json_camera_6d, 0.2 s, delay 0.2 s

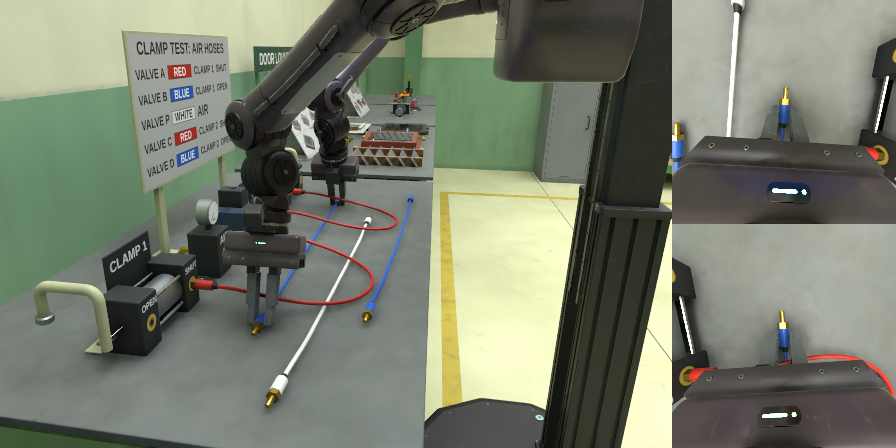R 4 -62 1313, 7 78 62, 98 6 -19, 14. L -108 134 742, -6 100 -1, -98 -6 17, 14. Base. Camera 382, 0 -95 -32
{"right": {"position": [0.004, -0.062, 1.313], "rotation": [0.182, -0.624, 0.760, 0.981, 0.061, -0.186], "gripper": 0.014}, "left": {"position": [-0.108, 0.134, 0.742], "rotation": [-0.165, -0.023, -0.986, -0.985, -0.056, 0.166], "gripper": 0.014}, "base": [0.000, 0.000, 0.000]}

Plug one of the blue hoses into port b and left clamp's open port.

{"right": {"position": [0.004, -0.071, 1.310], "rotation": [0.177, -0.623, 0.762, 0.982, 0.066, -0.175], "gripper": 0.000}, "left": {"position": [-0.109, 0.127, 0.738], "rotation": [-0.181, -0.023, -0.983, -0.981, -0.064, 0.182], "gripper": 0.000}, "base": [0.000, 0.000, 0.000]}
